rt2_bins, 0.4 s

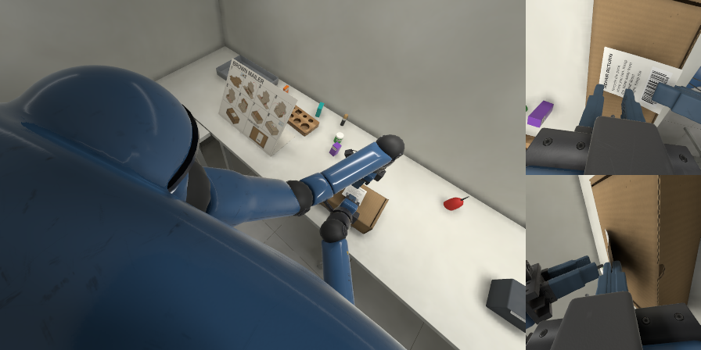R 533 -5 122, 88 3 -47, -47 -2 -88, 0. L 605 11 141, 2 1 -100, -100 -4 -2, 28. Base. Camera 80 44 841, 37 33 -87, 66 -75 0

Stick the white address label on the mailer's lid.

0 125 128 116 128 128 128 255 123 118 96 128 131 128 179 128 128 128
